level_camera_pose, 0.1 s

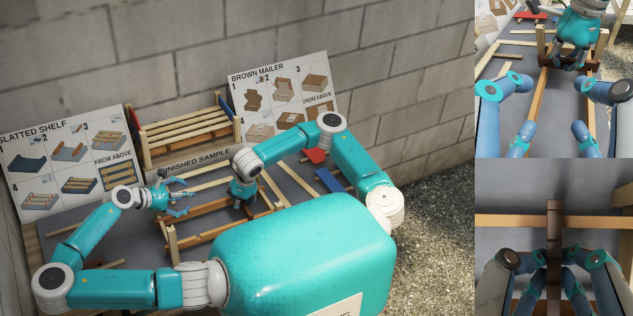R -9 1200 1161, -12 97 23, 92 19 -33, 13, tips 0 -13 123, 14 0 123, 0 13 123, -15 0 122. L -172 1097 1083, 77 43 48, 63 -64 -44, 55, tips 0 34 123, 35 0 123, 0 -34 123, -34 0 123. Base. Camera 1293, -1 66 75, 100 2 0
R498800540488597523592519467013t500500500i500500500m500500500r500500500 L457774521577543548563436456055t500500500i500500500m500500500r500500500 B500500500

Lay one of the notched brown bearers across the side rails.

R498801540488597523592519467000t500521486i472497480m500472479r529497479
